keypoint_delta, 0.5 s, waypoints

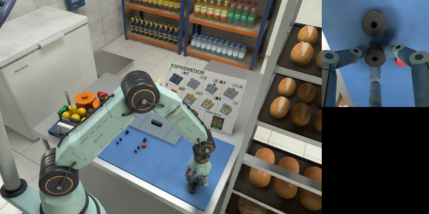R 166 990 648, 0 100 0, -45 0 89, 26, tips 0 -21 146, 18 11 145, -17 10 145. Base. Camera 1022, 0 66 75, 100 -1 0

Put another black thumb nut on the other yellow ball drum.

R446432552503501523493501477t500522488i475483483m526484482
